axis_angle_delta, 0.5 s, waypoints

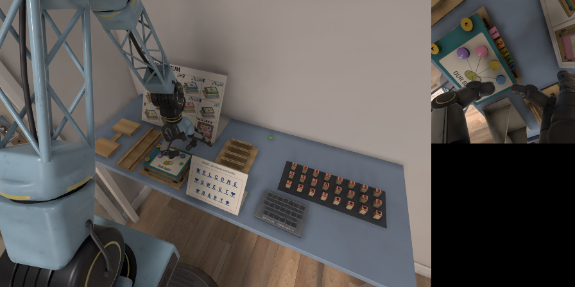R 549 71 871, 2 -2 -100, 78 -62 3, 30, tips 0 -28 157, 30 112 167, 0 25 160, -30 112 166. Base. Camera 51 -281 1540, 63 26 -73, 34 -94 -4

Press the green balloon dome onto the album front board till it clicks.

position: 5.8 -9.8 1.9; rotation: -0.03 0.06 1.00 8.3; gripper: 3.1; thumb: 0.0 0.0 0.0; index: 0.0 1.2 -1.0; middle: 0.0 0.1 0.0; ring: 0.0 1.3 -1.0
base: 0.0 0.0 0.0
